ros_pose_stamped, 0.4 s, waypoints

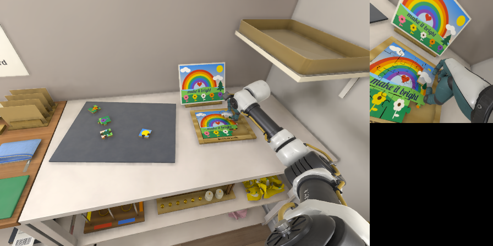R 489 -627 44, 0 0 -100, 87 -48 0, 24, tips 16 20 107, 17 73 107, 7 45 63, -10 43 56, -22 42 51. Base. Head -35 38. Camera 107 -55 579, 58 -45 -68, -58 -81 5
pose: {position: {x: 0.4890, y: -0.6272, z: 0.0436}, orientation: {x: -0.862, y: -0.508, z: 0.000, w: 0.001}}
gripper: {position: 0.0239}
thumb: {thumb_x: 0.0165, thumb_y: 0.0204, thumb_z: 0.1069}
index: {index_x: 0.0170, index_y: 0.0731, index_z: 0.1074}
middle: {middle_x: 0.0065, middle_y: 0.0454, middle_z: 0.0626}
ring: {ring_x: -0.0099, ring_y: 0.0432, ring_z: 0.0557}
little: {little_x: -0.0218, little_y: 0.0416, little_z: 0.0508}
base: {forward: 0.0000, left: 0.0000, turn_left: 0.000}
head: {pan: -0.619, tilt: 0.670}

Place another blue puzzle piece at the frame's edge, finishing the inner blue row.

pose: {position: {x: 0.4718, y: -0.6778, z: 0.0286}, orientation: {x: -0.848, y: -0.529, z: 0.001, w: 0.002}}
gripper: {position: 0.0088}
thumb: {thumb_x: 0.0173, thumb_y: 0.0331, thumb_z: 0.1033}
index: {index_x: 0.0187, index_y: 0.0611, index_z: 0.1032}
middle: {middle_x: 0.0066, middle_y: 0.0455, middle_z: 0.0626}
ring: {ring_x: -0.0101, ring_y: 0.0435, ring_z: 0.0556}
little: {little_x: -0.0214, little_y: 0.0416, little_z: 0.0507}
base: {forward: 0.0001, left: 0.0002, turn_left: 0.000}
